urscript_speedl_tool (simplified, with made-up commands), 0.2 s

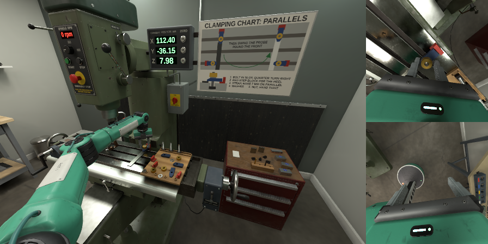R 538 173 -30, 0 100 0, 85 0 -53, 110. L -258 516 758, -1 100 0, 96 1 29, 39. Base. Head 32 24. Camera 553, 0 41 91, 100 0 0

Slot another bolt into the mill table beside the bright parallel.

right: speedl(in_tool([0.000, 0.000, 0.000, 0.00, 0.00, 0.00]), a=5)
right: rq_move(0)
left: speedl(in_tool([0.004, -0.006, -0.083, 0.00, 0.00, 0.00]), a=5)
left: rq_move(165)
set_base([0.000, 0.000, 0.00])
set_head([0.00, 0.00])
